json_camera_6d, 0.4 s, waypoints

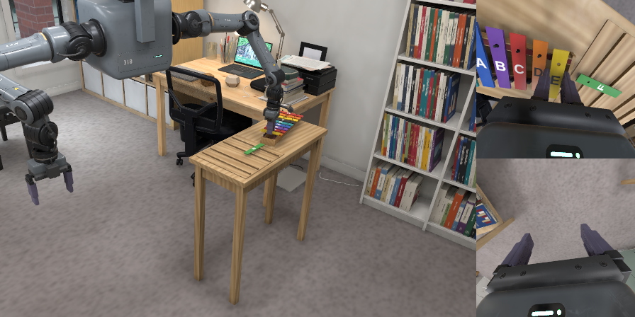R -560 106 1287, -6 87 49, 71 -31 63, 94. L 168 -143 2191, -6 87 49, -40 43 -81, 24. Base. Camera 1808, 6 -87 -49
{"right": {"position": [-0.560, 0.106, 1.287], "rotation": [-0.702, -0.383, 0.601, 0.710, -0.309, 0.633], "gripper": 0.094}, "left": {"position": [0.168, -0.143, 2.191], "rotation": [0.914, 0.244, -0.323, -0.401, 0.430, -0.809], "gripper": 0.024}, "base": [0.000, 0.000, 0.000]}

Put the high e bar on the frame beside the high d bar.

{"right": {"position": [-0.560, 0.106, 1.287], "rotation": [-0.702, -0.383, 0.601, 0.710, -0.309, 0.633], "gripper": 0.094}, "left": {"position": [0.169, -0.140, 2.192], "rotation": [0.914, 0.245, -0.325, -0.403, 0.430, -0.808], "gripper": 0.014}, "base": [0.000, 0.000, 0.000]}
